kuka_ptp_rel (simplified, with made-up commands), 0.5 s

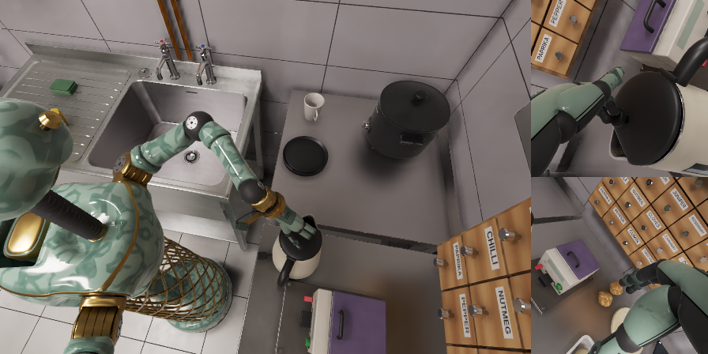R joints 162 54 82 76 106 114 -156, 312 -290 472, 0 0 -100, 100 0 0, 81, tips 13 -10 103, 18 89 104, 3 90 105. L joints 120 19 67 87 -94 -57 39, 494 43 229, 10 18 -98, -88 48 0, 0, tips 54 -80 67, 20 -67 89, 4 -71 93. Torso joints 753. Camera 430 -201 959, 0 48 -88, 100 -3 -2

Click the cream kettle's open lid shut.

R: PTP_REL {A1 -0.49, A2 -0.49, A3 -0.13, A4 -0.50, A5 -0.10, A6 -0.41, A7 -0.15}
L: PTP_REL {A1 -2.04, A2 0.50, A3 -2.11, A4 0.47, A5 -2.36, A6 2.78, A7 1.22}
